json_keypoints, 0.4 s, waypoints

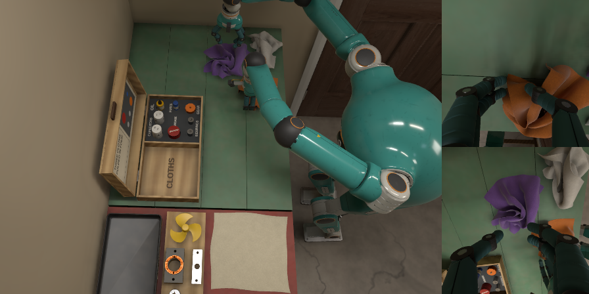R 558 -384 914, 0 0 -100, -100 9 0, 39, tips 0 -29 146, 12 28 147, -12 28 146. L 472 -202 795, 0 0 -100, 0 -100 0, 29, tips 0 24 145, 12 -22 146, -12 -22 146. Base. Camera 614 646 2126, -3 -44 -90, -100 -2 4
{"right": {"points": [557.9, -383.2, 1034.3, 587.3, -386.3, 914.3, 528.2, -380.9, 914.3], "thumb": [0.0, -28.8, 145.6], "index": [11.5, 27.6, 146.8], "middle": [-11.5, 27.7, 146.4]}, "left": {"points": [472.5, -202.0, 915.1, 472.3, -226.3, 795.0, 472.5, -177.1, 795.1], "thumb": [0.0, 24.1, 144.9], "index": [11.5, -22.3, 146.5], "middle": [-11.5, -22.3, 146.5]}, "base": [0.0, 0.0, 0.000]}

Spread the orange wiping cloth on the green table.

{"right": {"points": [558.1, -383.2, 1034.4, 587.4, -386.5, 914.4, 528.5, -380.7, 914.5], "thumb": [0.0, -28.3, 145.6], "index": [11.5, 26.9, 146.7], "middle": [-11.5, 27.0, 146.3]}, "left": {"points": [472.6, -202.0, 909.1, 472.3, -226.7, 789.0, 472.5, -176.7, 789.1], "thumb": [0.0, 24.6, 145.0], "index": [11.5, -22.7, 146.6], "middle": [-11.5, -22.7, 146.6]}, "base": [0.0, 0.1, 0.000]}
